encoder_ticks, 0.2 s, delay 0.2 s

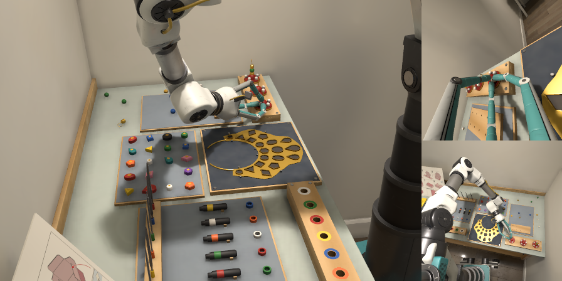R joints -27 85 -100 99 -14 39 144, -324 -291 45, -50 78 -37, 20 -31 -93, 7, tips 0 -9 199, 8 5 200, -10 5 200. Torso joints 435. Base. Camera 787 -716 658, -83 21 -53, 27 96 -4
1739,3016,905,3173,1889,2496,3681,7,0,-9,199,8,5,200,-10,5,200,435,0,0,2048

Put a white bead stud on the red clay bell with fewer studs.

1739,3016,905,3173,1890,2496,3681,8,0,-9,199,10,6,200,-11,6,200,435,0,0,2048
